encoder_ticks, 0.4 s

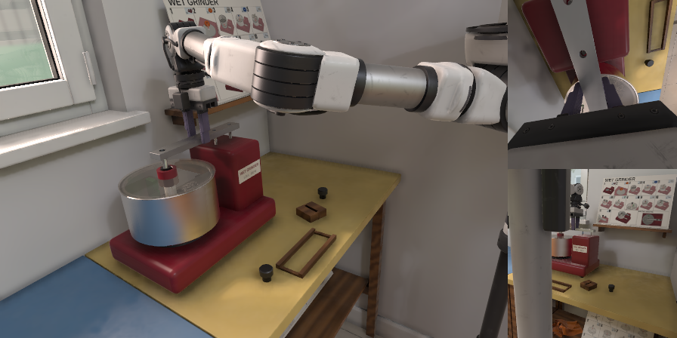R joints -33 100 84 77 81 98 65, 831 -67 267, 0 -1 -100, -94 34 0, 36. Torso joints 645. Base. Camera 447 638 498, 31 -87 -38, -95 -30 -8
1674,3188,3000,2923,2970,3166,2782,36,645,0,0,2048

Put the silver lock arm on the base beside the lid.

1668,3173,3011,2939,2982,3149,2776,23,645,0,0,2048
